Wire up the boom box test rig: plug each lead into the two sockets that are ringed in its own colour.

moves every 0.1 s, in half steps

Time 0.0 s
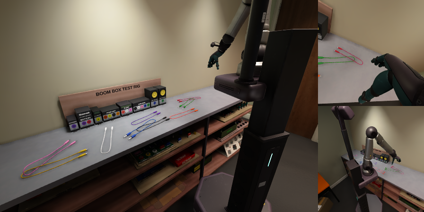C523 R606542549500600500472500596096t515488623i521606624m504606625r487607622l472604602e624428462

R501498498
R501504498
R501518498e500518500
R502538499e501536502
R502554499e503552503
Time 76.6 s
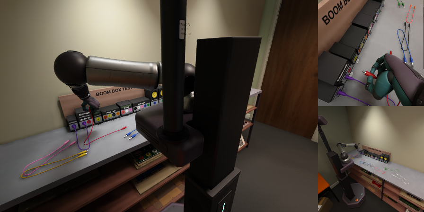C523 R386594454449585512575537554000t519536606i519556607m506545563r490544555l478542550e436513356

R495632511478494511500t503522485i505480485e480538565
R486620515481494509500t503524483i505478483e481548570
R475600522t504526480i506476480
R470582527493498504500t504526481
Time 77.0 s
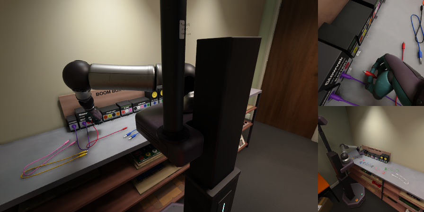C523 R383614456445583502572546552000t520536605i519556607m506545563r490544555l478542550e433520367

R470558525
R476540520
R487522511t503524483i506477482
Rt502521486i505480485m500500499r499500499l501501500
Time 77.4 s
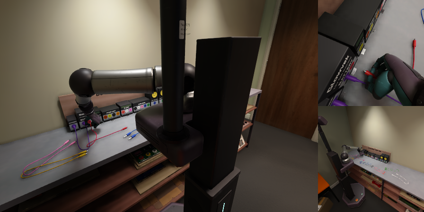C523 R379621459444583501571547552000t520537606i519556608m506545563r490544555l478542550e432528374

Rt501517490i504483489m500501498r499501498l500501499
Rt501512493i503487492
Rt500511494i502488493r500500499
Rm500500501r500500501l501500501
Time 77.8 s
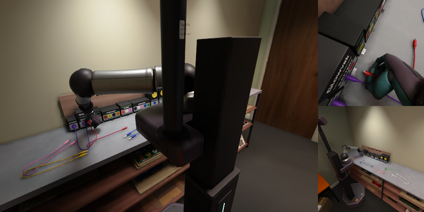C523 R379621459444583502571547552000t519536606i521556608m506546561r490544554l477543549e432528374

hold
Rt502513493i499487492m500499501r500500501l501499501
hold
hold
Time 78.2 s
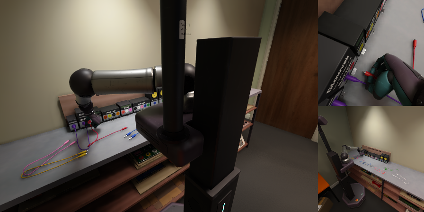C523 R378621459444583502571547552000t519536606i518556608m506545562r490544555l478542550e432528374

Ri503488492
hold
hold
R497496512500498500500
R490496522
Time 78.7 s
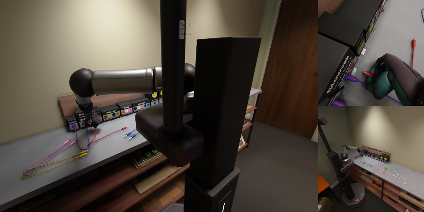C523 R378621460444583501571547552000t519536606i518556608m506545562r490544555l478542550e432528375

R487496532498496499500
R487496532
R491496525
R497496512500498500500
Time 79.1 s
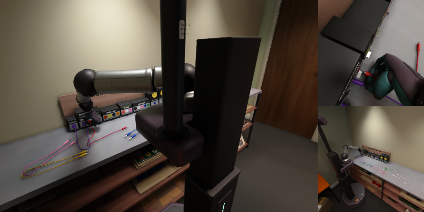C523 R376621465445583500571547553000t519536606i518556608m506545562r490544555l478542550e432529381

hold
hold
R502498499500500500500
hold
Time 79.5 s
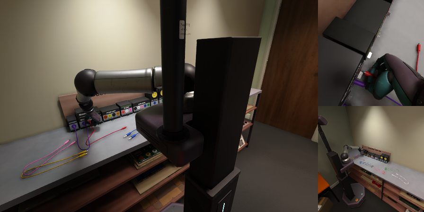C523 R376621465445583499570547553000t519536606i518556608m506545562r490544555l478542550e432529382

hold
hold
hold
hold
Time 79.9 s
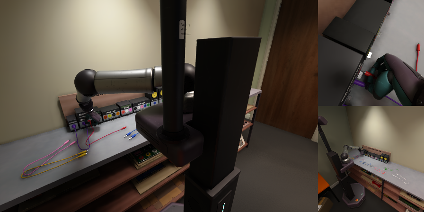C523 R376621465445583499570547553000t519536606i518556608m506545562r490544555l478542550e432529382

hold
hold
R499498502498498499500
R498498506497496497500
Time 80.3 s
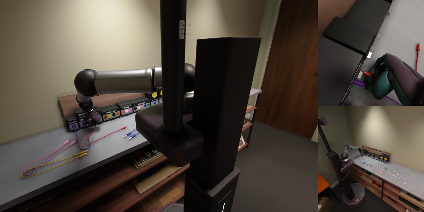C523 R375621465445583499570547553000t519536606i518556608m506545562r490544555l478542550e432529382

R498498508
R498498508
R498498508
R496498507
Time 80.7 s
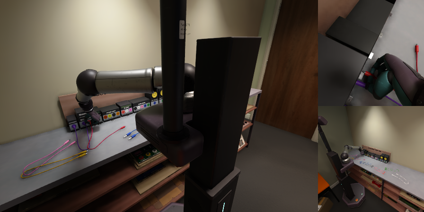C523 R375621466446584497570547554000t519536606i518556608m506545562r490544555l478542550e432530385

R495496509498506499500
R495496509496510499500
R495494511495512497500t502514492i503486490m500500501
R494496513495512497500t503517490i504484488
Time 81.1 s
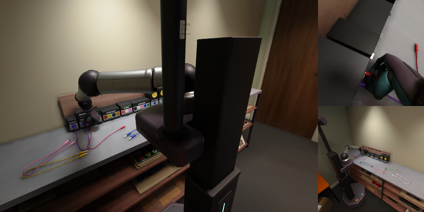C523 R374621467447585498573547550000t518536606i519556608m506545562r490544555l478542550e433531387

R494496513497510497500t503519488i504481485
R494496513497508497500t504522486i505479483
R494496515498506499500t504524484i506477481
R494496515498506499500t505526481i507475478
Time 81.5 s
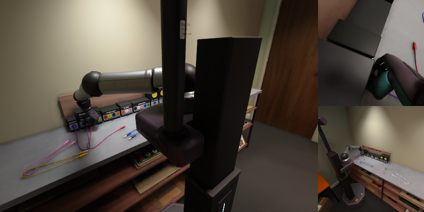C523 R373620469449586499576546545000t518536606i519556608m506545563r490544555l478542550e433533391

R493496517
R493496517498504499500t506526482i507475478
Rt505525481
hold
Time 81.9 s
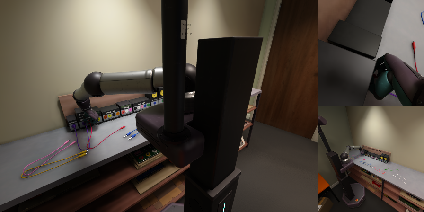C523 R372620469449586499577546543000t516537605i518557609m506545563r490544555l478542550e434534394

R499500510503492503500
R503500503509484506500
R506502500509482506500e495492464
R507502498507486506500
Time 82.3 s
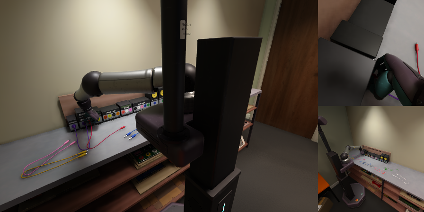C523 R372620469447585498573547549000t516537605i518557608m506545563r490544555l478542550e433533390

hold
hold
R506500502500498500500
hold
hold
